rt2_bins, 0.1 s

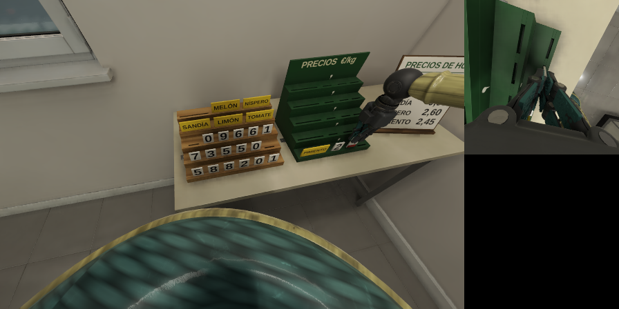R 729 -315 89, -1 0 -100, -86 -50 1, 4. Base. Head 18 53. Camera 121 22 601, 57 19 -80, 31 -95 0

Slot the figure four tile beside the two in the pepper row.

0 128 128 126 128 128 128 255 128 128 128 128 128
